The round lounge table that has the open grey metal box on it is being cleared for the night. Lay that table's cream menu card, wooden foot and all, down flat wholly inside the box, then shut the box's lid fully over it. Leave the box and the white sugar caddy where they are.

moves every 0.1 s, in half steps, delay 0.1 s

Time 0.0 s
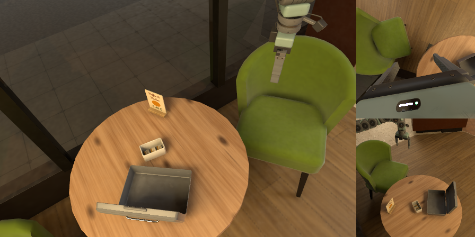C550 R568640411500600500459500409110e568570465

hold
R494502497499502498500
R484504490495504496500
R466510482490508489500
R447514471485512483500
R427518464479516477500
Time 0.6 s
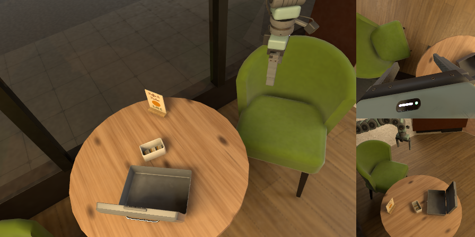C550 R563642408505600495455498410110e564571466

R413520458474520475500
R403524465471522475500e410552536
R398524474471524475500
R394524487472526476500
R395524498473528478500
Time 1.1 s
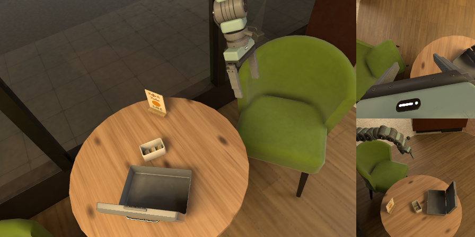C550 R539647399524592470438491422110e543582471

R396526512474530480500e426560570
R395526519476530481500e436560567
R397526531478530484500e446574569
R402530537479532486500
R403534548482532487500
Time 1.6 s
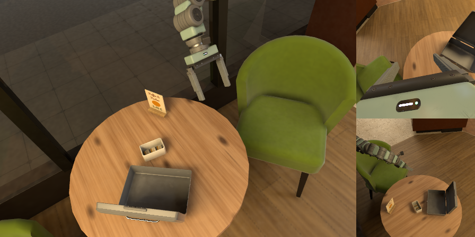C550 R512654404528579446419489443110e525599487

R408536553486534490500
R413536559488536490500
R419538565489536492500
R422542570490536494500
R424542576493538495500
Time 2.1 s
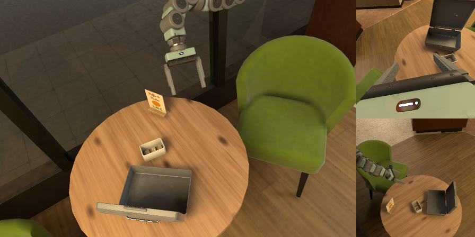C550 R489663420515570430404492472110e519619505

R432544576495540496500
R435548579495542496500
R437550582496542497500
R441554585498542496500
R442560580500544496500
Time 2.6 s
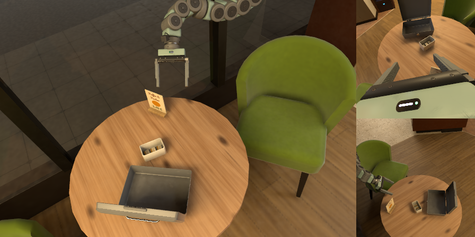C550 R471676441490567426401496509110e525638519

R443566577503544496500
R447566568503542496500
R452560554503538496500
R462552540503528496500
R475538526504520498500
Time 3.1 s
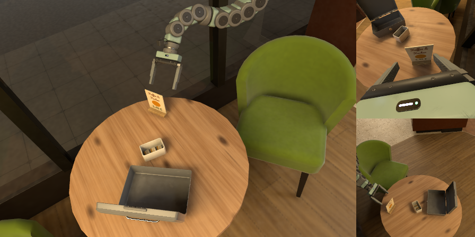C550 R457692459468568435410500544110e531651527

R487522514
R496508502500504500500
hold
hold
hold
hold
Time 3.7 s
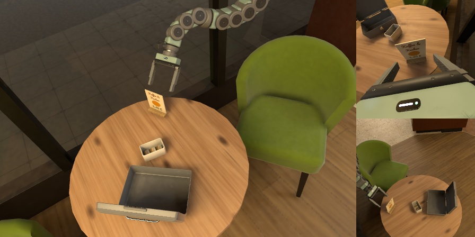C550 R455696461464569437413500550110e532654527

R500500500
R500512500e500512500
R500528500e500528500
R500540500e500540500
R500538500e500540500
R500528500e500530500
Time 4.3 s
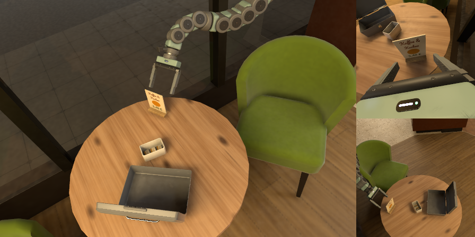C550 R455701461464569437413500550110e532659527

Re500514500
hold
hold
hold
R500502500
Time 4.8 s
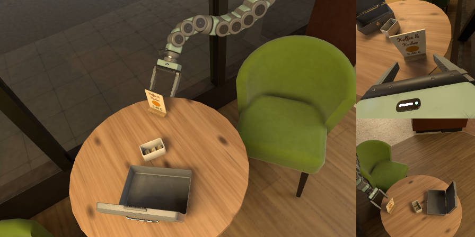C550 R455704461464569437413500550110e532662527

R497506495
R496512488
R493520479500502500500
R491528473
R488536468502502499500
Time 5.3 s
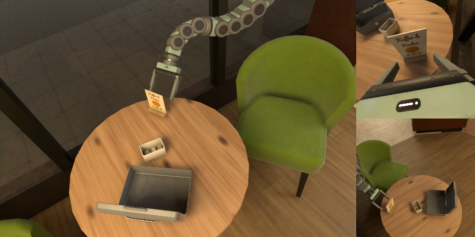C550 R454707458464569438414500550110e532662526

R485536467
R484532470
R483528475
R485528481
R488522481
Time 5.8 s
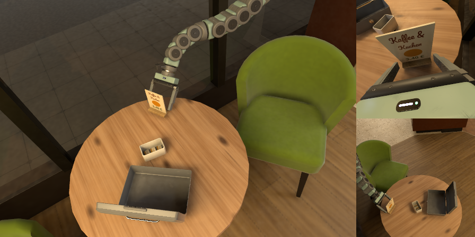C550 R450716450464570438414500551110e527659520

R489514488
R496512493
hold
hold
R500500500500500500492
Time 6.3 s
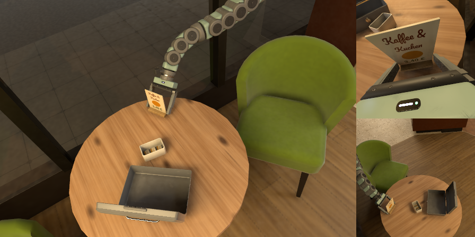C550 R448719447464570438414500551110e523655518

hold
hold
hold
R500500500500500500492
hold
hold
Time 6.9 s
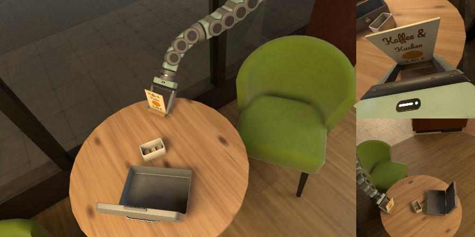C550 R448719447464570438414500551100e523655518

hold
R500500500500500500492
hold
hold
R500490500
R500478500501500502500
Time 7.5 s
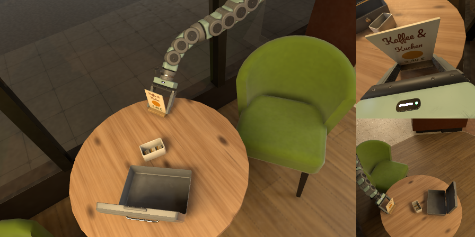C550 R448719447464570438414500551099e523655518

R499460498
R499446498501498502500
R498438501
R500440500
R502456499498498501500
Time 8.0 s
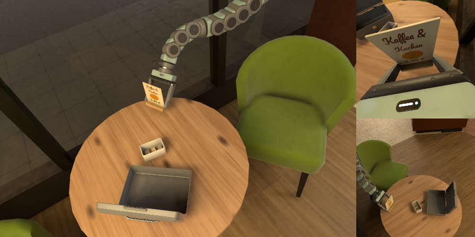C550 R448706447463570439414498550099e525654518

R499470498
R498488501
hold
hold
hold
B499504499
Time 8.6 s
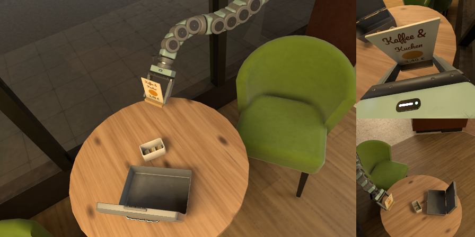C550 R448701447463569438413498550099e525653518

B498510496
B496517493
B494524491
B493530488
R501498497 B492536486
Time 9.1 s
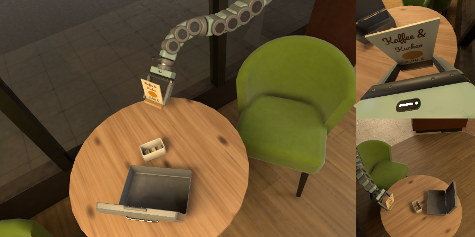C550 R448701444462569438414498551099e526653514

B491543484
B489548481
B488553479
B488557478
B487561476
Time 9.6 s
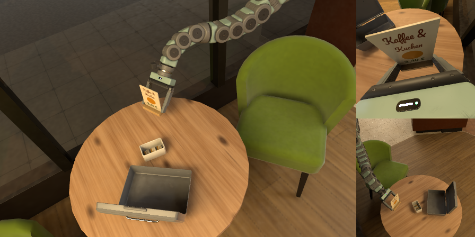C550 R447701434458569441418498557099e529653497

B486564475
B486567474
B486569474
B485570473
B485570473
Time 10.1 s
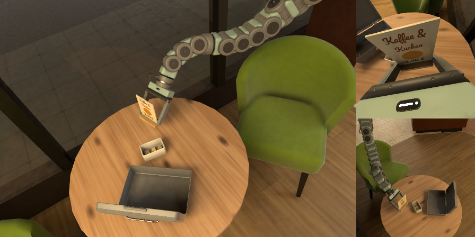C550 R443701417453569445423498564099e531653473

B485569473
B486568473
B486567474
B486565475
B487562476
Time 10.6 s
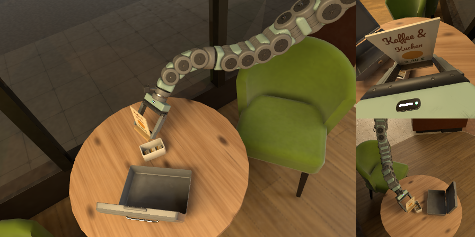C550 R438701401447569451430498572099e532653447

B488558477
B489553479
B489548481
B490543483
B492538485
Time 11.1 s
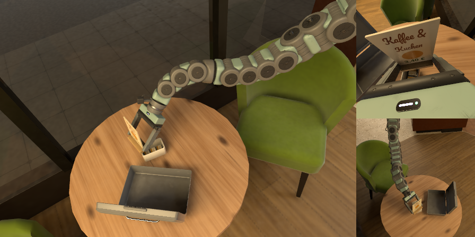C550 R433701389444569455436498577099e530653426

B493531488
B494525491
B496518493
B498511495
hold
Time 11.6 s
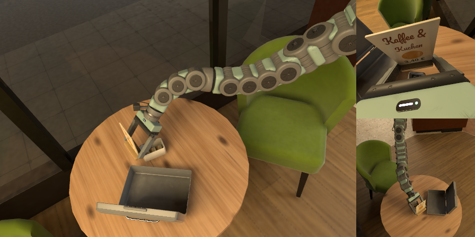C550 R429701381441569458440498580099e528653416

hold
hold
hold
hold
R498496496504496503500
R498494492509492504500
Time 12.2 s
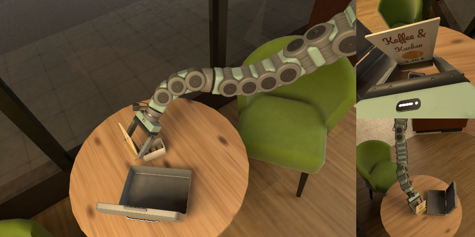C550 R429701381441569458441498580099e528653415

R496488484517486507500
R497486477524480508500
R497484472531474511500
R495484469534470514500
R497486468535468516500
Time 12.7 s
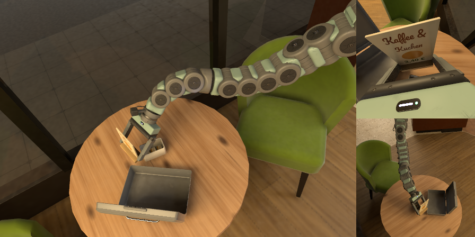C550 R428698377442572461430481569099e526649410

R497486468536468517500
R499490467538468516500
R501492468537468515500
R502494470537468515500
R503496471537468515500
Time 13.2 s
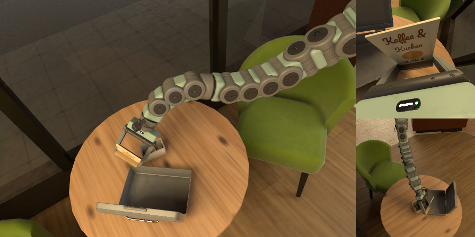C550 R428695368442575469419452535099e525646400

R505496470537468515500
R505494470539470514500
R507498474539470514500
R508498473539468514500
R509502475540468513500
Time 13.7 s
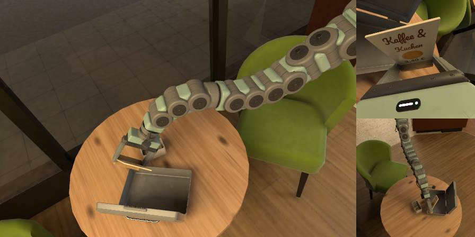C550 R429695361440577478422437492099e527646389

R509504475540470513500
R512506476540472513500
R514508479542472512500
R515510476541472510500
R515512476541472510500
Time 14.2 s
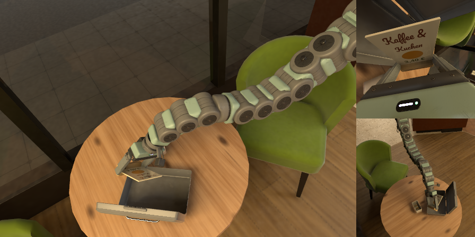C550 R432696355436576490438441448099e532648378

R517512480543472509500
R518512482543472509500
R516510483544474511500
R516510483544476511500
R517510480543476509500
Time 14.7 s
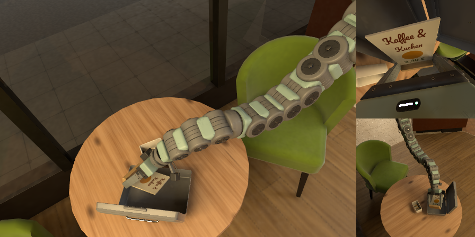C550 R436699349430572502460463416099e539653368

R516508483543476509500
R515508485539478509500
R515508485531482508500
R511506490522488507500
R504504495514494506500
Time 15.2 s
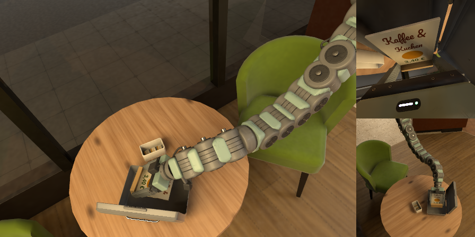C550 R440701345424564511479492403099e547659361

R502502499
R500500500503498501500
hold
R500500500
hold
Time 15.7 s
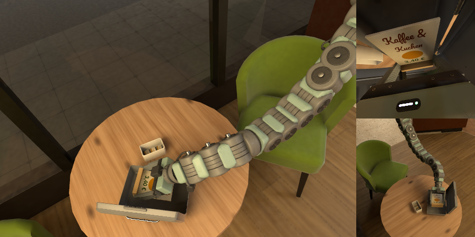C550 R441701344421560513484500401099e549661360

R500504500
R500510500
R500522500
R501536502
R501544502498500501500
